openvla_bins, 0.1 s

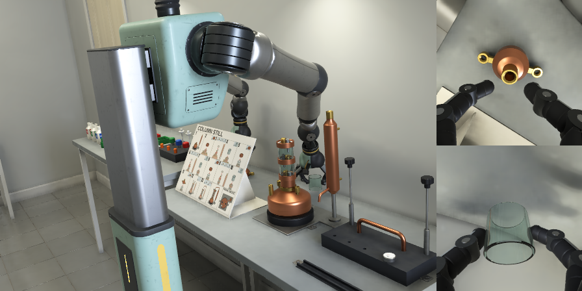R 370 135 1745, 22 79 57, -92 -3 39, 44, tips 0 -32 145, 23 94 136, 0 29 146, -23 91 138. L 107 48 2046, 7 96 28, 92 4 -38, 32, tips 0 26 145, 23 -103 129, 0 -24 146, -23 -103 129. Base. Camera 674, -11 -96 -26

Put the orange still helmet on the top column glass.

125 110 122 128 128 128 60 128 128 128 128 126 129 128 128 128 128 126 129 128 128 128 128 128 128 65 128 128 128 128 128 128 128 128 128 128 128 128 128 128 128
